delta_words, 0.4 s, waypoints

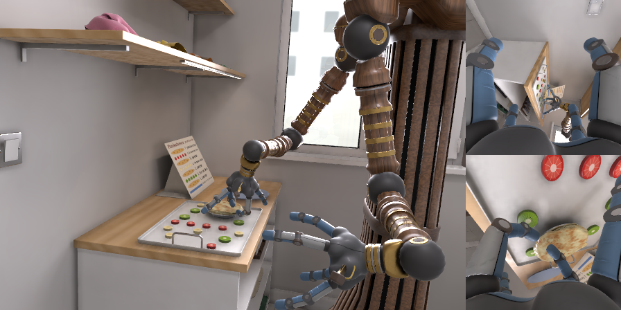R 33 461 1492, -20 93 32, -49 -38 79, 27, tips 0 -24 163, 146 0 158, 0 23 163, -146 0 157. L 152 369 842, -83 25 49, -51 -67 -53, 195, tips 0 110 179, 110 0 179, 0 -110 179, -110 0 179. Base. Camera 512, 1 16 99, 100 -5 0

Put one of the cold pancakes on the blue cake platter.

R left 3 up 1 away 5 tipaway 2 tipleft 1 open 15t500492500i499500501m500508500r500500500 L right 0 tipaway 0m500500500 B500500500
